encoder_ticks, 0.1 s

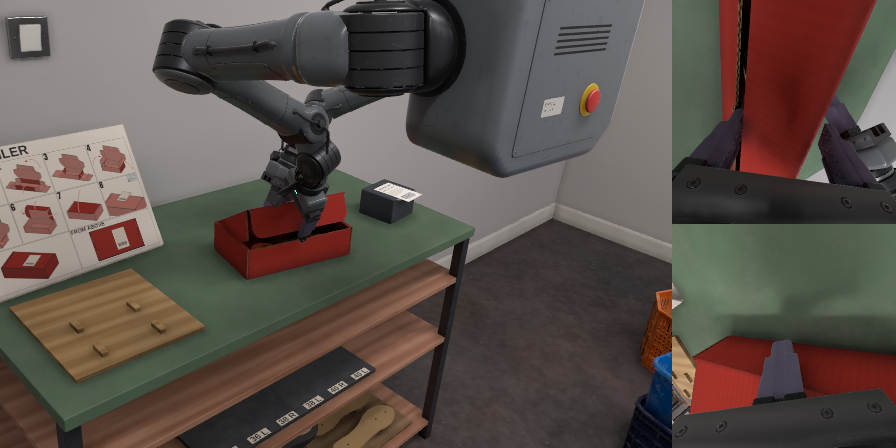R joints 73 5 -117 39 -36 29 -37, 607 -20 54, 1 47 -88, -6 -88 -47, 0. L joints 80 18 -119 103 -38 -45 65, 474 2 113, 52 -21 -82, 84 -6 55, 81. Torso joints 460. Base. Camera -528 834 707, 66 -63 -42, -66 -75 9
2873,2102,712,2497,1633,2381,1622,0,2957,2252,696,3223,1613,1534,2782,81,460,0,0,2048

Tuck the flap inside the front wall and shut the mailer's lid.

2872,2101,710,2497,1630,2386,1621,2,2960,2245,686,3195,1655,1518,2748,76,460,0,0,2048
